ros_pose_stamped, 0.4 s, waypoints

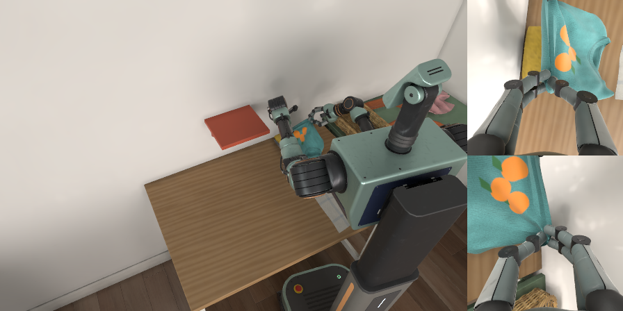R 685 -101 158, 53 50 -68, 72 15 67, 0, tips 0 -6 145, 12 6 148, -12 10 145. L 658 42 159, 25 -36 -90, -95 -26 -16, 0, tips 0 12 145, 12 0 147, -12 -2 146. Base. Camera -459 583 1297, 66 -16 -74, -26 -96 -3
right_pose: {position: {x: 0.6854, y: -0.1008, z: 0.1585}, orientation: {x: 0.524, y: 0.753, z: 0.389, w: 0.083}}
right_gripper: {position: 0.0000}
right_thumb: {thumb_x: 0.0000, thumb_y: -0.0055, thumb_z: 0.1452}
right_index: {index_x: 0.0115, index_y: 0.0062, index_z: 0.1476}
right_middle: {middle_x: -0.0115, middle_y: 0.0097, middle_z: 0.1450}
left_pose: {position: {x: 0.6575, y: 0.0422, z: 0.1588}, orientation: {x: 0.763, y: -0.606, z: 0.215, w: 0.068}}
left_gripper: {position: 0.0000}
left_thumb: {thumb_x: 0.0000, thumb_y: 0.0122, thumb_z: 0.1453}
left_index: {index_x: 0.0115, index_y: 0.0001, index_z: 0.1467}
left_middle: {middle_x: -0.0115, middle_y: -0.0022, middle_z: 0.1460}
base: {forward: 0.0000, left: 0.0000, turn_left: 0.000}

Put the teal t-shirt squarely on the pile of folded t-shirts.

right_pose: {position: {x: 0.7142, y: -0.0953, z: 0.1307}, orientation: {x: 0.538, y: 0.737, z: 0.396, w: 0.096}}
right_thumb: {thumb_x: 0.0000, thumb_y: 0.0070, thumb_z: 0.1387}
right_index: {index_x: 0.0115, index_y: -0.0069, index_z: 0.1418}
right_middle: {middle_x: -0.0115, middle_y: 0.0032, middle_z: 0.1431}
left_pose: {position: {x: 0.6871, y: 0.0480, z: 0.1315}, orientation: {x: 0.765, y: -0.608, z: 0.213, w: -0.003}}
left_thumb: {thumb_x: 0.0000, thumb_y: 0.0002, thumb_z: 0.1403}
left_index: {index_x: 0.0115, index_y: 0.0092, index_z: 0.1416}
left_middle: {middle_x: -0.0115, middle_y: 0.0058, middle_z: 0.1420}
base: {forward: 0.0000, left: 0.0001, turn_left: 0.000}
